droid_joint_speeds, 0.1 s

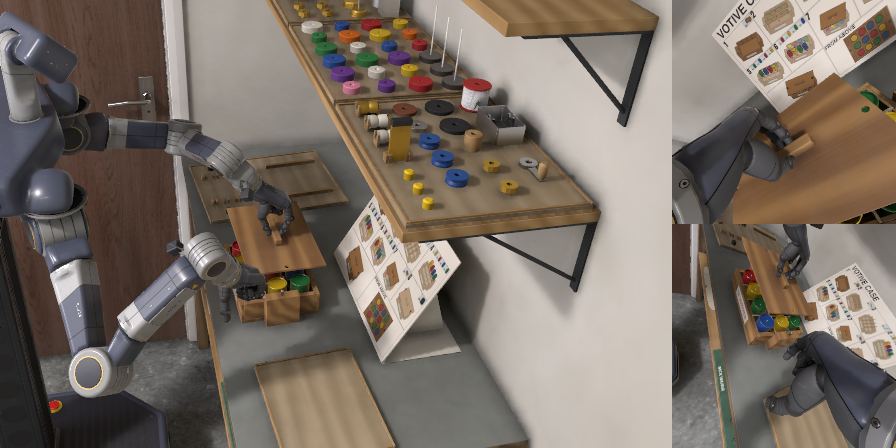R joints 71 55 -49 106 79 -101 -29, 423 -300 972, 0 0 -100, 68 74 0, 42, tips 15 8 124, 15 86 126, 7 43 74, -10 40 66, -21 39 60. L joints 11 75 -73 85 38 -93 68, 557 -4 948, 0 1 -100, -100 -5 0, 12, tips 15 -33 124, 24 -60 125, 6 -60 125, -10 -42 56, -22 -41 51. Torso joints 535. Base. Camera 269 -1533 2026, 23 80 -56, 97 -24 5

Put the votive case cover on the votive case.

[0.00, 0.00, 0.00, 0.00, 0.00, 0.00, 0.00, 0.56, 0.000, 0.000, 0.000, 0.000, 0.000, 0.000, 0.000, 0.000, 0.000, 0.000, 0.000, 0.000, 0.000, 0.000, 0.000, -0.64, 0.03, 0.03, -0.26, -0.11, -0.18, 0.32, 1.00, 0.000, 0.000, 0.000, 0.000, 0.000, 0.000, 0.000, 0.000, 0.000, 0.000, 0.000, 0.000, 0.000, 0.000, 0.000, -0.001, 0.000, 0.000, 0.00]
